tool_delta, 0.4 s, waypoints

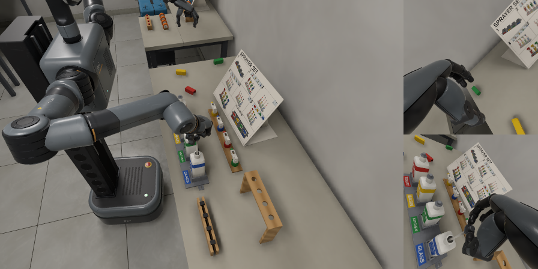R -14 695 571, 0 100 -2, 59 2 81, 8, tips 17 28 108, 25 61 109, 6 44 63, -13 42 57. L -82 639 1340, 0 100 0, -100 0 -8, 68, tips 17 -4 124, 27 -89 125, 6 -89 125, -13 -41 66. Base. Camera 1720, 0 76 65, 100 0 0

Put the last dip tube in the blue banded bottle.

R501501568500500500492t500504498i499493497m500500500r500500500 L500500500500500500501t500501500i500500500m500500500r500500499 B500500500
